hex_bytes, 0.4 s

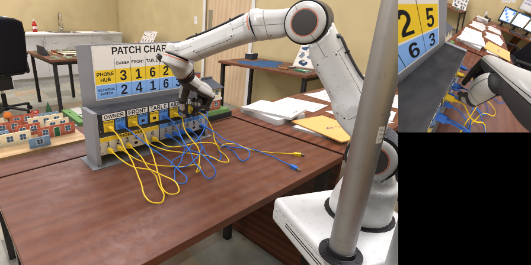R -30 362 1164, -20 95 23, 77 0 64, 11, tips 21 44 177, 22 89 178, 9 62 99, -14 58 89, -31 56 80. Base. Camera 508, 1 36 93, 100 -2 0

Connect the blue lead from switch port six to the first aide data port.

800800800800800800FCF7FD84C8008087A28038057EF8448017F483C8087F1833800800800
